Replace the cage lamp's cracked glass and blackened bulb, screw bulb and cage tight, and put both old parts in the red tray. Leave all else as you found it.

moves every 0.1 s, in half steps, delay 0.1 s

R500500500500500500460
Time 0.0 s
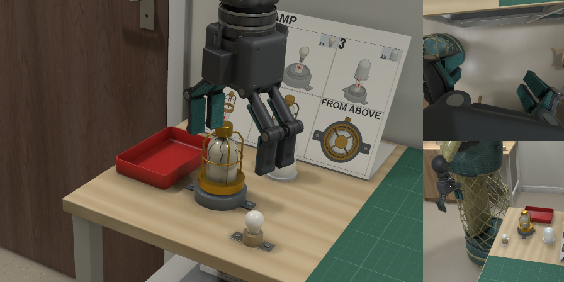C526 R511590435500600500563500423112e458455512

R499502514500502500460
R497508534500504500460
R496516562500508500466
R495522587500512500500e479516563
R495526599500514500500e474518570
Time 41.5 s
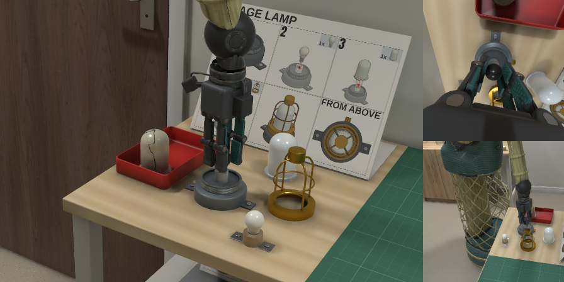C526 R511644535500600500558500581029e470473524

R500498500500398500500
R500498500500396498500
R500498500500398498500
R500498500500398500500
R500498500500398500500
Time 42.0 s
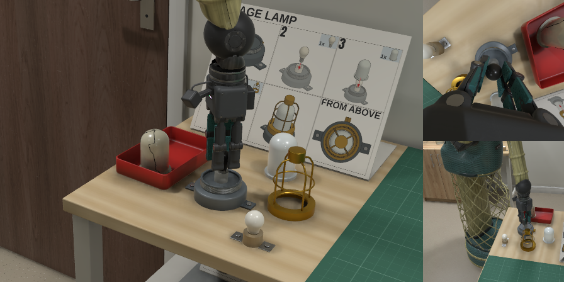C526 R511644535500600500474500597029e470473524

R500498498500396500500
R500498498500398500500
R500498498500398498500
R500498498500398498500
R500498498498398498500
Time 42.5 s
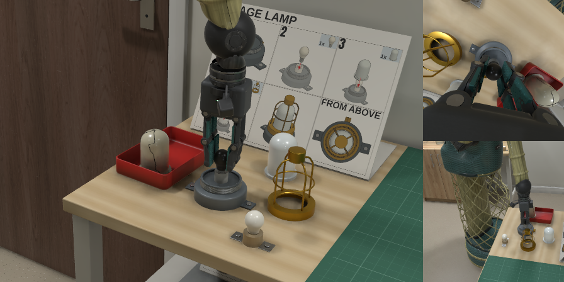C526 R511644535500600500403500522029e470473523

R500498498498396498500
R500498498498396498500
R500498498500398498500
R502498498500426498500
R502498498500468498500
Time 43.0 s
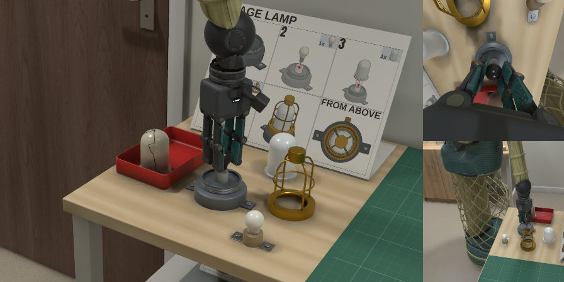C526 R510644535499600500427500432029e470473523

R502498498498492498500
hold
R500500500500500500500
hold
hold
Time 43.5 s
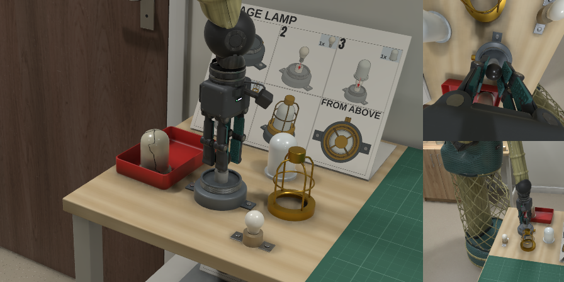C526 R510644535499600500438500421029e470473524

hold
hold
R500498498500510500513
R500498498500522498500e488500520
R500498500500548498500
R498500502500576500500
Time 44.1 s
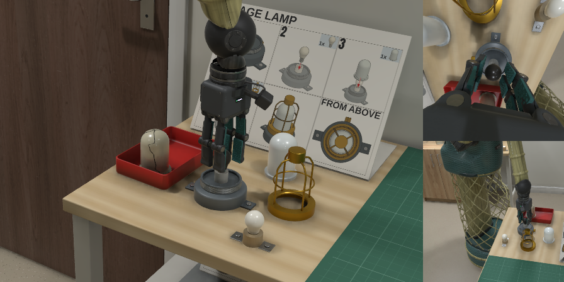C526 R511644535500600500432500426042e469473525

R498500502500592502500
R500500500500600502500
R498500500500604500500
R498500502500604500500
R500500502500602500500e467518555
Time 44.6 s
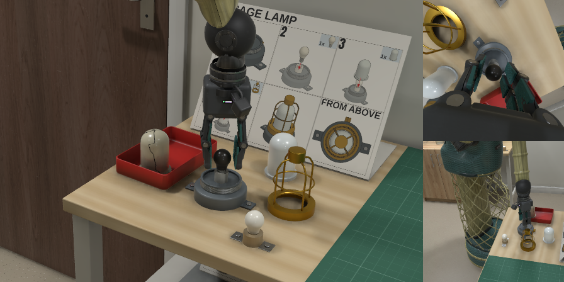C526 R511644535500600500400500504042e462475539

R500500500500598500500e472518548
R498500500500594500500
R498500500500600500500e462528560
R498500500500602502500
R500500500500606502500e462536556
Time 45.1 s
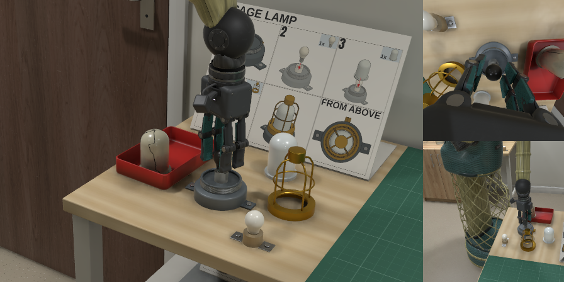C526 R510644535500600500446500584042e452481555

R500500500500606500500
R498502500500606500500
R500500500498606500500e469534545
R500500500498606500500
R500500500500604500500
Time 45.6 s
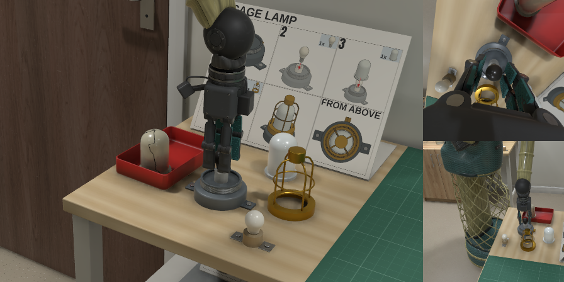C526 R510644535500600500543500590042e443491569

R498502500500596500500e489516514
R500500500500590500500e503496495
R500498500500588500500e506490491
R500498500500590500500
R500498500500590500500e502500498
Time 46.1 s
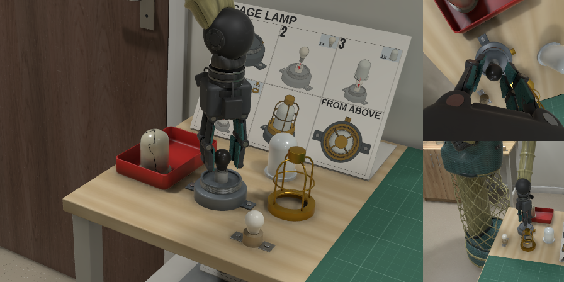C526 R511644535500600500598500521042e441494572

R498500502500588500500e505494493
R500500500502588500500
R500500498502588500500e502500498
R500500502500588500500e503496496
R498498500500562502500
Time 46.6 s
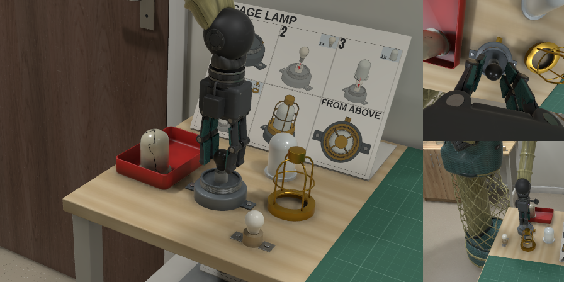C526 R511644535500600500580500440042e440495572

R498500500500526502500
hold
hold
R500498500500492500484e509488487
R500498500500480500500e522472472
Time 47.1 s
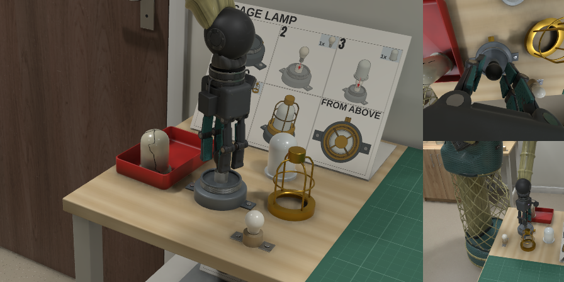C526 R510644535500600500560500420042e440495573

R500498500500452498500e531460457
R500498500500424498500
R500498500500408500500e531466455
R500498500500402500500
R500498500500400500500e535464446
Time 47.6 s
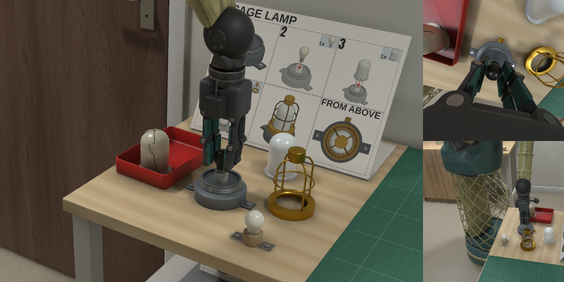C526 R511644535500600500593500462029e447487563

R500498500500398500500
R498498502502402500500
R498498502502408500500
R498498502502408500500
R498496502500404500500
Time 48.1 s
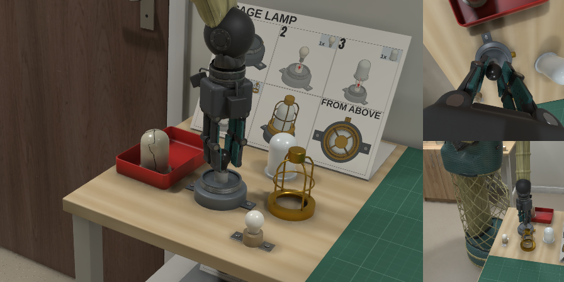C526 R511644535500600499585500552029e456479549

R498496500500400500500e534478440
R498496500502398500500
R498496500502398502500
R498496500500398500500e530486443
R498496500500398500500
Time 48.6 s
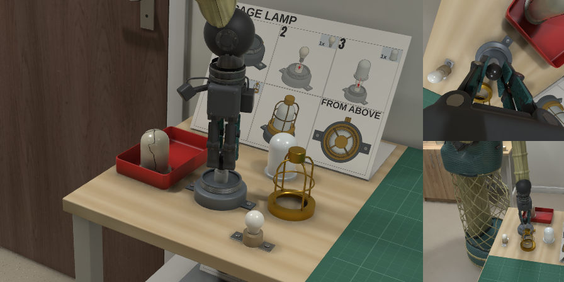C526 R511644535500600500507500600029e464474535

R498496500502400500500
R498496500502398500500
R498496500500398500500
R498496500500398502500
R498496500498398500500
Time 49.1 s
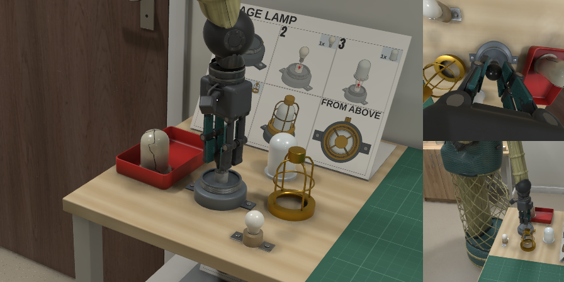C526 R511644535501600500421500561029e470472524

R498496500498398500500
R498496498500398500500
R498496498500398500500
R500496498498398500500
R500496498498398500500
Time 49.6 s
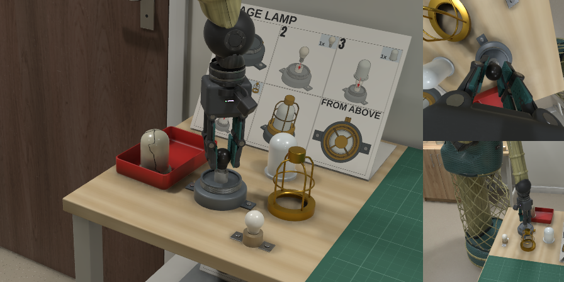C526 R511643535500600501405500468029e470472523

R500496498498398498500
R500496498500398498500
R500496498498398500500
R500496500498416498500
R500496500500460498500
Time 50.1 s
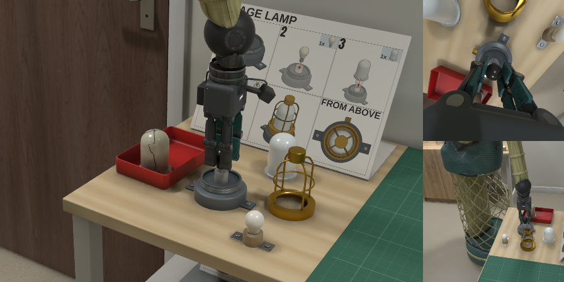C526 R510643535499600500474500404029e470472524

R500496500500490500500
hold
hold
R500496500500508500513
R500496500500522500500
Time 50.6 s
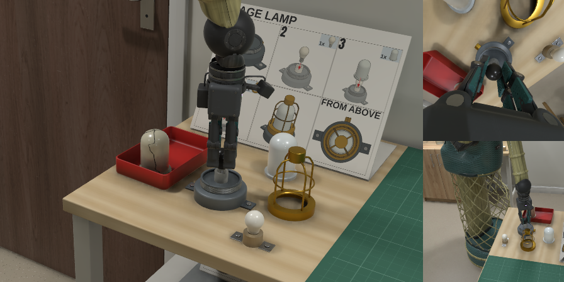C526 R510643535500600500491500400029e470472524

R500496500500556500500
R498500500500588500500
R498502502500602500500
R498500500500606500500
R498500500500606502500
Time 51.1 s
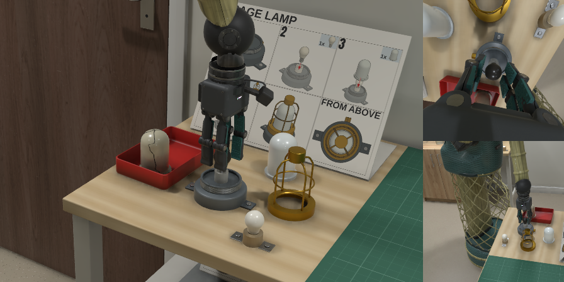C526 R511643535500600500436500423042e465473532

R500500500500606502500
R500500502500606500500
R498500500500604500500
R498502500500604500500
R500500500500604500500
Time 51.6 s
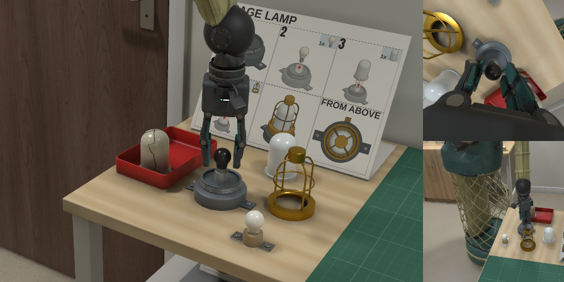C526 R510643535500600500401500514042e455478549

R500500500500604500500e459536561
R498500500500604500500e463536554
R498500500500604502500
R500500500500606502500e469536545
R500500500500608500500
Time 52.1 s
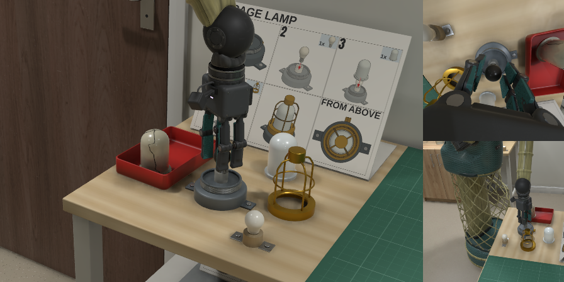C526 R510643535500600500450500586042e445488565

R500500500498604500500
R498500500500598500500e486516518
R498500500500594500500e503496496
R500500498500592500500e500498500
R500500500500592500500e505496495
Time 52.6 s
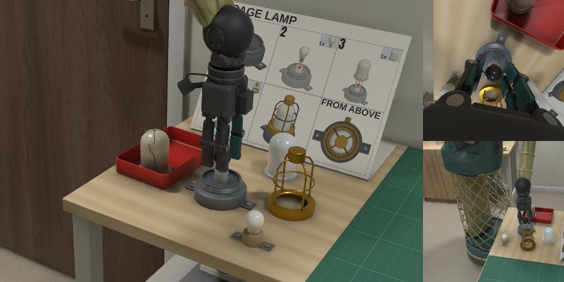C526 R510643535500600500544500590042e440494572

R500500502500592500500e500500500
R500498500500592500500e497502504
R498500500500592502500e502500498
R500498500500592500500
R500500500500592500500e500500500
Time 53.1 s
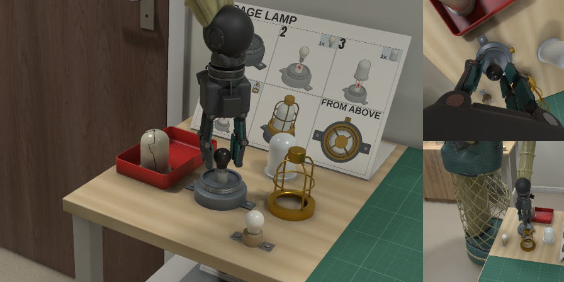C526 R510643535500600500599500514042e440494572

R498500502500592500500e505496495
R500498500500592500500e503496495
R500500500500572500500e508490489
R500498502500532500500
hold
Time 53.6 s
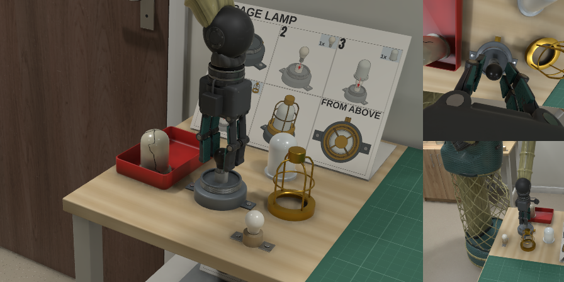C526 R510643535500600500578500437042e441493571

R500500500500500500500
R500500500
R500500498500496500484e508494491
R498500498500488500500e514484480
R500500500500468500500e528468461
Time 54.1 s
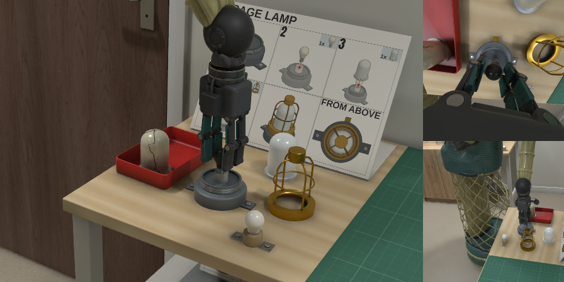C526 R511643535500600500577500437030e442492570

R500500502500440500500
R500498502502420500500e534466454
R498498502502408500500e537464446
R498498502500400500500e538464440
R498498502500398500500
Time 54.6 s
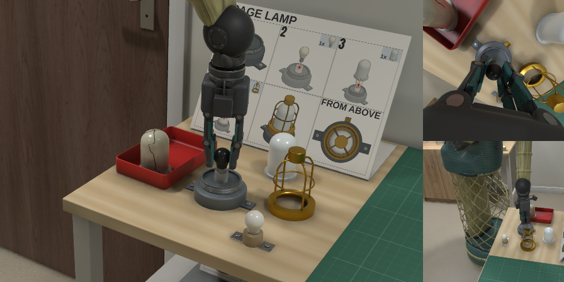C526 R511643535500600500600500499029e449483559

R498498502500400500500e539470438
R498498502500404500500e530476449
R498498502502410502500
R496498501502408502500
R496498501500402500500e535478438
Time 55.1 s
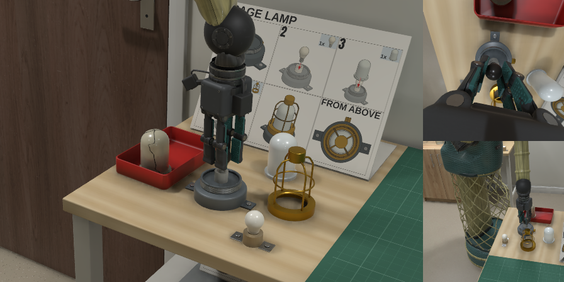C526 R511643535500600500562500579029e458477545

R496496501500398500500
R496496501502398500500
R496496501502400502500
R496496499500398502500
R496496499500400500500
